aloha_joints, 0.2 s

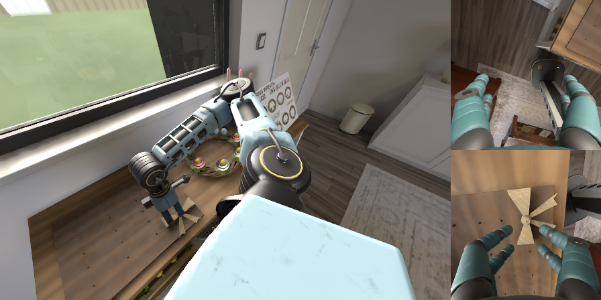R joints 95 66 -112 134 -101 76 97, 339 -209 73, 0 0 -100, -89 46 0, 40, tips 18 -28 131, 19 29 131, -19 28 131, -19 -28 131. L joints 115 81 -90 127 -71 108 -42, 345 306 282, 0 0 -100, 0 -100 0, 112, tips 19 66 131, 19 -66 131, -19 -66 131, -19 66 131. Torso joints 705. Base. Head -67 45. Camera 84 -74 587, 27 -65 -71, -92 -39 0
[2.011, 1.420, -1.565, 2.213, -1.243, 1.879, -0.726, 1.00, 0.019, 0.066, 0.131, 0.019, -0.066, 0.131, -0.019, -0.066, 0.131, -0.019, 0.066, 0.131, 1.658, 1.146, -1.963, 2.343, -1.770, 1.320, 1.695, 0.36, 0.018, -0.028, 0.131, 0.019, 0.029, 0.131, -0.019, 0.028, 0.131, -0.019, -0.028, 0.131, 0.705, 0.000, 0.000, 0.000, -1.168, 0.790]

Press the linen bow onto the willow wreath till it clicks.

[2.011, 1.419, -1.565, 2.212, -1.243, 1.879, -0.726, 1.00, 0.019, 0.066, 0.131, 0.019, -0.066, 0.131, -0.019, -0.066, 0.131, -0.019, 0.066, 0.131, 1.601, 1.122, -1.995, 2.309, -1.839, 1.269, 1.696, 0.36, 0.018, -0.028, 0.131, 0.019, 0.029, 0.131, -0.019, 0.028, 0.132, -0.019, -0.028, 0.131, 0.705, 0.000, 0.000, 0.000, -1.168, 0.790]
